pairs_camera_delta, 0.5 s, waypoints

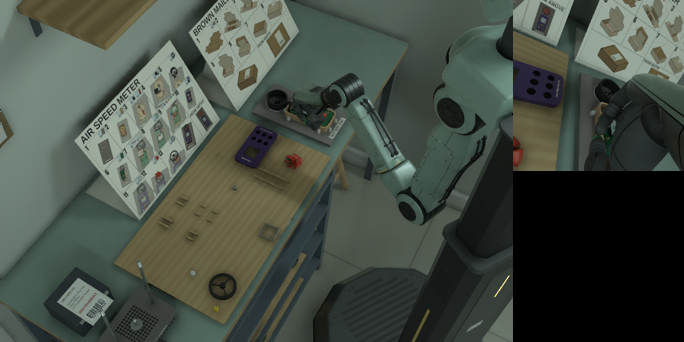R 148 -144 1881, 0 59 80, -58 -66 49, 0, tips 23 42 129, 25 67 131, 8 53 80, -13 50 72. Base. Camera 2288, -1 -59 -81

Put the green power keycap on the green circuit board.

position x=+65 y=-47 z=+44 rotation rx=+0.2 ry=+3.6 rz=+4.0 grip=+1 thumb thumb_x=+1 thumb_y=+4 thumb_z=-2 index index_x=+1 index_y=-3 index_z=-2 middle middle_x=+0 middle_y=+0 middle_z=+0 ring ring_x=+0 ring_y=-1 ring_z=+1 | base forward=+0 left=+0 turn_left=+0.0
